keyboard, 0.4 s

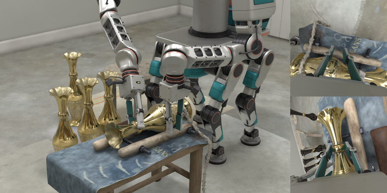R -36 782 1572, 11 77 -63, -51 59 62, 49. L 102 786 1569, 1 100 0, -75 1 -67, 34. Camera 1152, 0 39 92, 100 0 0

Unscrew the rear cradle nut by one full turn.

R> x14 L> a67 f1 s53
